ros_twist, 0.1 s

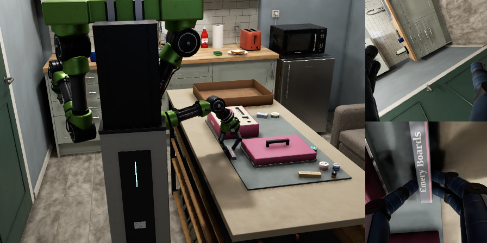R 115 -437 30, 0 0 -100, -2 100 0, 17, tips 0 -19 145, 12 15 147, -12 15 147. L 499 352 246, 89 -10 -45, -36 45 -82, 126, tips 0 75 145, 12 -74 147, -12 -74 147. Base. Camera -1467 -47 827, 92 -10 -38, -11 -99 -2

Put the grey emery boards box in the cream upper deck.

right_twist: {linear: {x: 0.000, y: 0.000, z: 0.000}, angular: {x: 0.00, y: 0.00, z: 0.00}}
right_gripper: {position: 0.001}
right_thumb: {thumb_x: 0.000, thumb_y: 0.009, thumb_z: -0.007}
right_index: {index_x: 0.000, index_y: 0.000, index_z: 0.000}
right_middle: {middle_x: 0.000, middle_y: 0.000, middle_z: 0.000}
left_twist: {linear: {x: 0.000, y: 0.000, z: 0.000}, angular: {x: 0.00, y: 0.00, z: 0.00}}
left_gripper: {position: 0.126}
left_thumb: {thumb_x: 0.000, thumb_y: 0.000, thumb_z: 0.000}
left_index: {index_x: 0.000, index_y: 0.000, index_z: 0.000}
left_middle: {middle_x: 0.000, middle_y: 0.000, middle_z: 0.000}
cmd_vel: {linear: {x: 0.000, y: 0.000}, angular: {z: 0.00}}
